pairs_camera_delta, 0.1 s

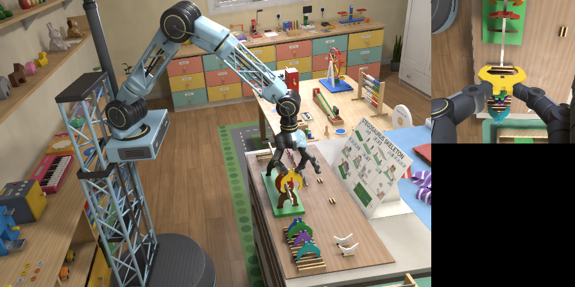R 294 99 1382, 14 86 49, 99 -16 0, 23, tips 0 -25 175, 30 104 173, 0 22 178, -30 94 177. Camera 1071, -12 -87 -48

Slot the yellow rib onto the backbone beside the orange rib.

position x=-5 y=-36 z=+45 rotation rx=+0.3 ry=-0.2 rz=+0.2 grip=-15 thumb thumb_x=+0 thumb_y=+13 thumb_z=-5 index index_x=+0 index_y=+4 index_z=-2 middle middle_x=+0 middle_y=-21 middle_z=-9 ring ring_x=+0 ring_y=+0 ring_z=+0
